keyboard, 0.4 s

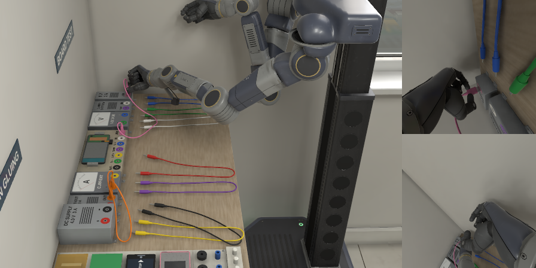R -62 669 1744, -88 42 -22, -24 0 97, 14, tips 17 27 106, 17 68 108, 6 43 74, -10 40 66, -21 39 60. L -273 937 1730, -91 41 0, -1 -3 -100, 5, tips 19 -33 107, 19 -59 108, 7 -46 63, -10 -43 55, -22 -42 51. Base. Camera 999, 0 55 84, 100 -1 0

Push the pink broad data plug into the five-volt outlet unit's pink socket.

L> a2 f2 s1 x5 thumb -1 1 1 index 0 1 -1
